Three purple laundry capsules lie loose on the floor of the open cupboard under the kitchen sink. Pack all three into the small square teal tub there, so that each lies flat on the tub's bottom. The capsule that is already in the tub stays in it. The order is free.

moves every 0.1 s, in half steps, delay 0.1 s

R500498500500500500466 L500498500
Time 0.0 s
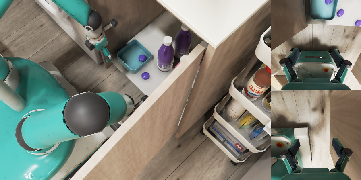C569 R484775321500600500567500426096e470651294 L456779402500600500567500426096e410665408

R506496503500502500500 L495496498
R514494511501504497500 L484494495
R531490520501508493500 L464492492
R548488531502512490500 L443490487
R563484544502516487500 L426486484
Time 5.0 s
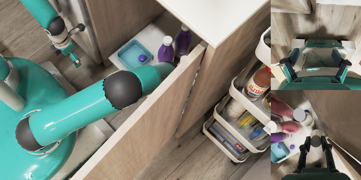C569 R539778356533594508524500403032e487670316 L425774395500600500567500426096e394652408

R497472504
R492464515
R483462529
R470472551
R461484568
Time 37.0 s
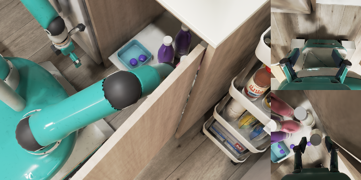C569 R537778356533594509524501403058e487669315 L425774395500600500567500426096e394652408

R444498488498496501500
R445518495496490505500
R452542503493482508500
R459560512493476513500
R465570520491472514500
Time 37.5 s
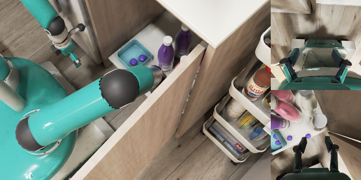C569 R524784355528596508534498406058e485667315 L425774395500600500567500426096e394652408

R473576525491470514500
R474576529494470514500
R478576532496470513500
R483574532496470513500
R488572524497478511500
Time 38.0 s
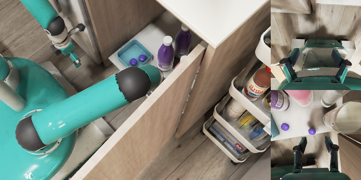C569 R517805362513599507559498420058e492683325 L425774395500600500567500426096e394652408

R492568515499486507500
R497552506501492502500
R499532503
R500512500500500500500
hold
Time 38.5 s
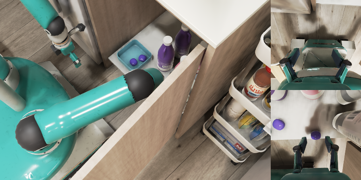C569 R515820365508599507567500426058e496698330 L425774395500600500567500426096e394652408

hold
hold
hold
hold
R501496502
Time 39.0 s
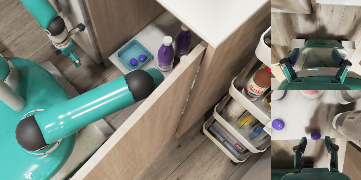C569 R515820365507599507567500426058e496699330 L425774395500600500567500426096e394652408

hold
hold
hold
R500504500
R499514498
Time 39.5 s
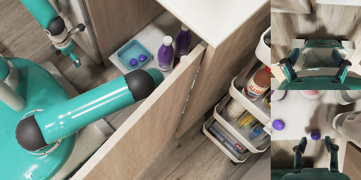C569 R515820366508599507567500426058e496699330 L425774395500600500567500426096e394652408

R497528499
R497534499
R500528500
R500518500
R500508500
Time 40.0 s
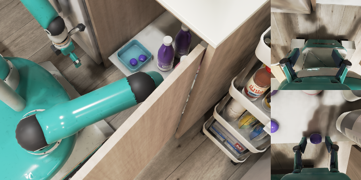C569 R515828365507599507567500426058e497705331 L425774395500600500567500426096e394652408

hold
hold
R500498500500500500470
hold
hold
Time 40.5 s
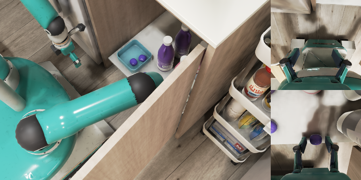C569 R515829365507599507567500426056e497707331 L425774395500600500567500426096e394652408

hold
hold
hold
hold
hold
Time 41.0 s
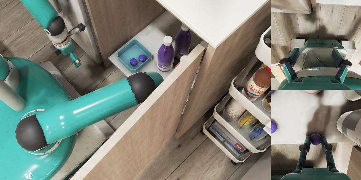C569 R515829365507599507567500426033e497707331 L425774395500600500567500426096e394652408

hold
R500486500
R500468500
R498444505500496500500
R493432513500490500500
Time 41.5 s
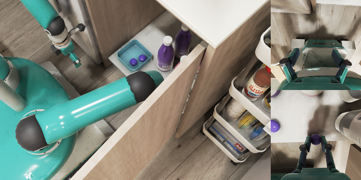C569 R515824366508599507567500426031e496704331 L425774395500600500567500426096e394652408

R483438532497476499500
R469454552496460500500
R457472574494446501500
R452484586494436501500
R449490592496430500500
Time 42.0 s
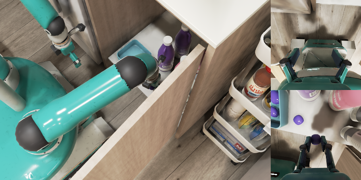C569 R507812379505600506589498454031e491693338 L425774395500600500567500426096e394652408

R449490592496430502500
R449490592496430502500
R449492592498430501500
R449496592498430501500
R450500591498430501500
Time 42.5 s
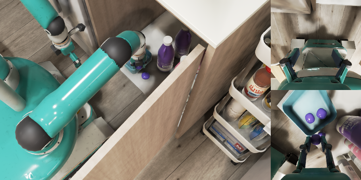C569 R493810405501600504598498518031e480697356 L425774395500600500567500426096e394652408

R453504587499434503500
R459506578501442502500
R470504556501456502500
R481502532501472502500
R492500515
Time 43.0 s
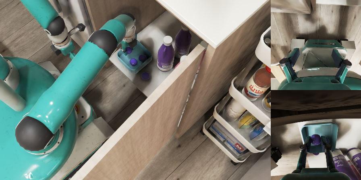C569 R482812424498600502576501565031e468707369 L425774395500600500567500426096e394652408

hold
R500496500502500499500
hold
hold
R502504499
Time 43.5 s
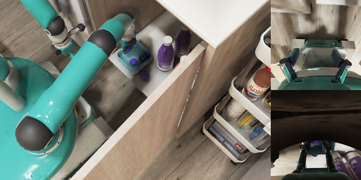C569 R482812425498600503574500567031e467708370 L425774395500600500567500426096e394652408

R502516499
R500532500
R500544500
R500546500
R500540500
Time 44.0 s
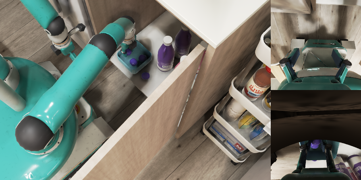C569 R482820425497600503574500567031e467715371 L425774395500600500567500426096e394652408

R500528500
R500518500
R500510500
R500504500500500500512
hold
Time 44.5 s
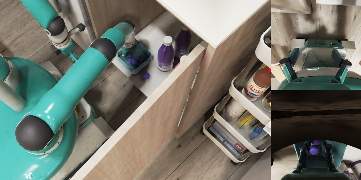C569 R482827425498600503574500567031e466723371 L425774395500600500567500426096e394652408

hold
hold
hold
hold
R499486498
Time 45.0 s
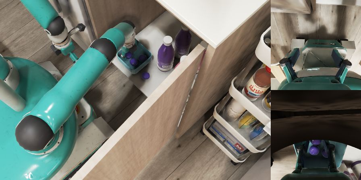C569 R482827425497600503574500567043e466723371 L425774395500600500567500426096e394652408

R499472498
R500448500
R500434500500500500514
R505434493500502500500
R513448482501508502500
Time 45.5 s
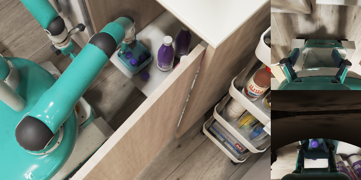C569 R482816425498600503574500567043e467713371 L425774395500600500567500426096e394652408

R528470463501516502500
R541488445503522501500
R549498430504528503500
R555500424505530504500
R555504424505530504500
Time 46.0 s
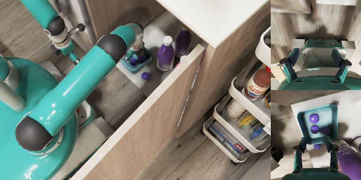C569 R492811411497600506586499551057e476702362 L425774395500600500567500426096e394652408

R550508431504528503500
R537520449503520501500
R525532469503512501500
R510534484500506500500
R503526496
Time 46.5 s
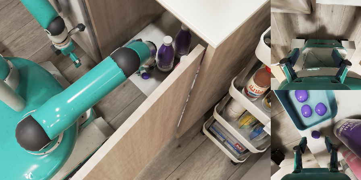C569 R502817397496599510594500534057e486702350 L425774395500600500567500426096e394652408

R500514500
R500502500500500500500
hold
hold
R499506498
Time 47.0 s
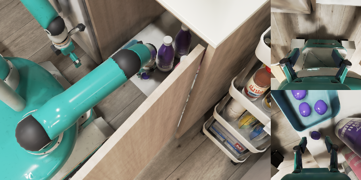C569 R502820397496599510594500533057e486706351 L425774395500600500567500426096e394652408

R501514497
R501526497
R502532499
R500530500
R500518500
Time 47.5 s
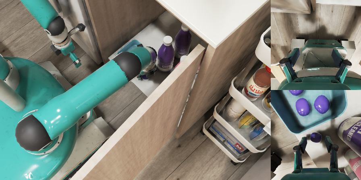C569 R502827397496599510594500534057e486711351 L425774395500600500567500426096e394652408

R499508498
hold
hold
R500496500500500500471
hold
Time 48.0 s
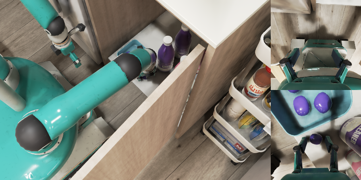C569 R502829397496599510594500534058e487713351 L425774395500600500567500426096e394652408

hold
R500498500
hold
hold
hold
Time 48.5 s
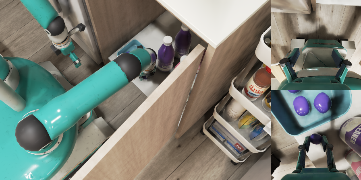C569 R502829397496599510594500534036e486713351 L425774395500600500567500426096e394652408

hold
hold
hold
R500488500500500500496
R500472500
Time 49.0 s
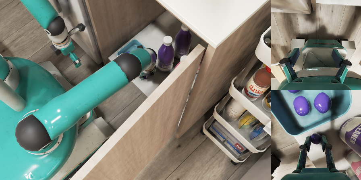C569 R502828397496599510594500534032e487713351 L425774395500600500567500426096e394652408

R501448502
R497434504500504500500
R495438512501512502500
R494454519500520504500
R491470525498526505500
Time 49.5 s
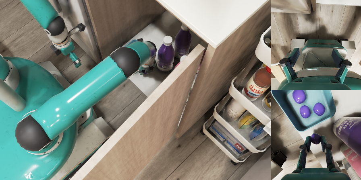C569 R502815398496599511596501527031e486702350 L425774395500600500567500426096e394652408

R490478532500532504500
R489484535500534504500
R489488535501534506500
R488492533501534506500
R486494534501534506500
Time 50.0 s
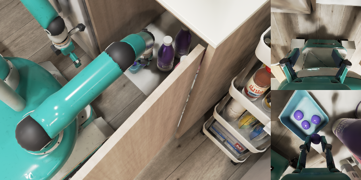C569 R499811407494599512600506497031e482701354 L425774395500600500567500426096e394652408

R486494534500534504500
R488494533500534504500
R487496536499534507500
R487498536499534507500
R486500534500534504500
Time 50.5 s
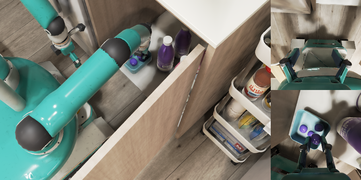C569 R495810417493599513593511465031e478704359 L425774395500600500567500426096e394652408

R486502534500534504500
R488502533499534507500
R488502533499534507500
R488502533501532506500
R491502530500528504500
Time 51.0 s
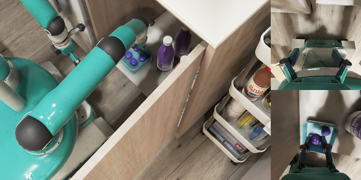C569 R492811426492599515576516437031e474710365 L425774395500600500567500426096e394652408

R492500520500520504500
R495498512499512503500
hold
hold
hold
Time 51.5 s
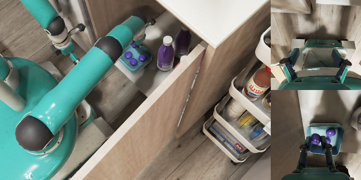C569 R490812430491598515566517427031e471714367 L425774395500600500567500426096e394652408

R500504500
R499516503
R499532503
R498544501
R498546501
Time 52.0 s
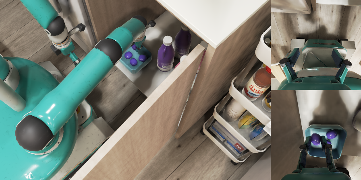C569 R490817431491598515566517427031e471718368 L425774395500600500567500426096e394652408

R500540500
R500528500
R500518500
R500510500
R500504500500502500512
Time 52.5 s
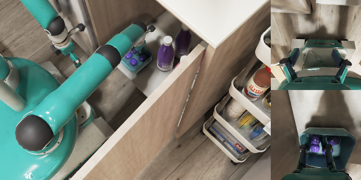C569 R490826431491598515567517427031e469729368 L425774395500600500567500426096e394652408

hold
hold
hold
hold
hold
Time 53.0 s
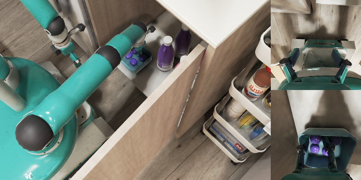C569 R490827431491598515566517427044e469730368 L425774395500600500567500426096e394652408

hold
hold
R500484500
R500468500
R500444500
